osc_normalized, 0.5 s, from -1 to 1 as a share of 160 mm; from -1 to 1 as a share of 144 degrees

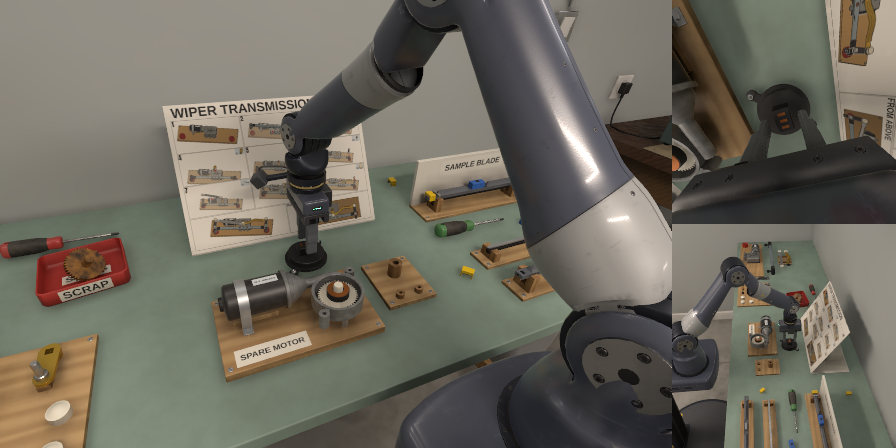R 544 147 912, 0 0 -100, 100 -2 0, 42. Base. Camera -22 348 1359, 75 -35 -56, -40 -92 4

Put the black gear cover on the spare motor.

[-0.001, 0.005, -0.057, 0.000, 0.001, 0.000, 0.30, 0.000, 0.000, 0.000]
